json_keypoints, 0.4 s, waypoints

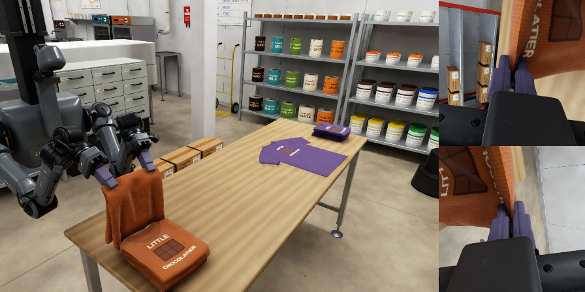R 670 -63 249, 79 17 -58, 59 0 81, 7. L 671 79 249, 79 -18 -58, -59 0 -81, 8. Base. Camera 1424 -444 730, -59 70 -40, 75 66 2
{"right": {"points": [574.9, -84.2, 319.0, 661.9, -63.4, 237.9, 678.2, -63.4, 260.0]}, "left": {"points": [575.1, 100.2, 318.5, 662.1, 78.9, 237.4, 678.9, 78.9, 260.4]}, "base": [0.0, 0.0, 0.000]}

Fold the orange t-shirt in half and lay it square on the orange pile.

{"right": {"points": [604.0, -85.2, 302.1, 692.0, -64.4, 222.2, 706.9, -64.4, 242.6]}, "left": {"points": [604.2, 100.5, 302.4, 690.9, 79.2, 221.1, 707.6, 79.2, 243.7]}, "base": [-0.1, 0.2, 0.000]}
